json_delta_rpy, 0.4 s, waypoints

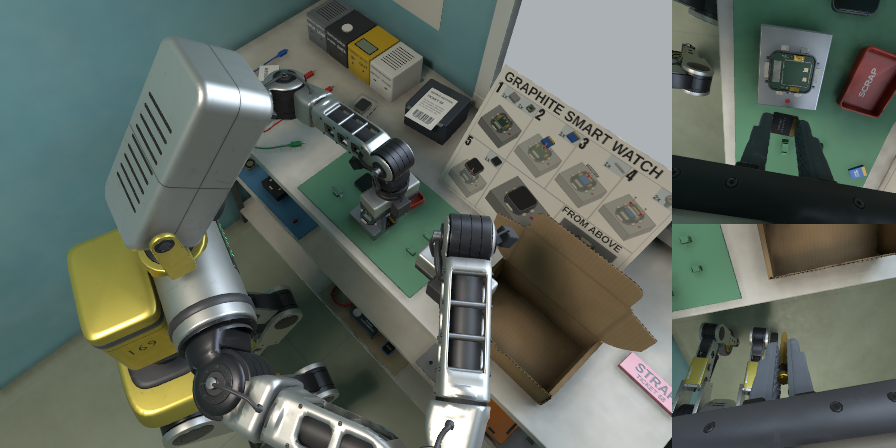R 398 -222 230, 1 0 -100, 31 -95 0, 8. L 432 32 74, 0 0 -100, 99 16 0, 25. Base. Camera 140 -445 1017, 17 47 -86, 90 -42 -5

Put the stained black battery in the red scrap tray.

{"right": {"position": {"x": -0.6, "y": -1.0, "z": 0.0}, "grip": 0.00}, "left": {"position": {"x": -0.1, "y": -0.5, "z": 0.1}, "rotation": {"roll": 0.1, "pitch": -0.1, "yaw": 0.0}, "grip": 0.20}, "base": {"forward": 0.0, "left": 0.0, "turn_left": -10.6}}
